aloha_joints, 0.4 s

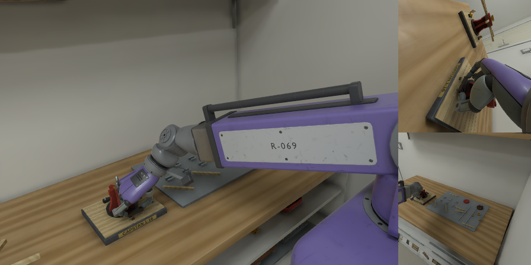R joints -13 76 32 42 -53 -106, 598 224 32, 40 1 -92, -2 100 1, 19, tips 15 21 106, 17 76 105, 7 33 73, -8 29 67, -17 31 59. Torso joints 698. Base. Camera -27 439 498, 76 -54 -37, -60 -79 -7
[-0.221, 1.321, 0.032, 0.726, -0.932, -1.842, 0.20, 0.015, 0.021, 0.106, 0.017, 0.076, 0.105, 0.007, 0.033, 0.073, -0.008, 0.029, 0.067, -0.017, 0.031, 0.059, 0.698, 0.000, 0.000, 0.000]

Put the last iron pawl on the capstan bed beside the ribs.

[-0.221, 1.304, 0.034, 0.734, -0.920, -1.856, 0.19, 0.015, 0.021, 0.106, 0.017, 0.076, 0.105, 0.007, 0.033, 0.073, -0.008, 0.029, 0.066, -0.017, 0.031, 0.059, 0.698, 0.000, 0.000, 0.000]
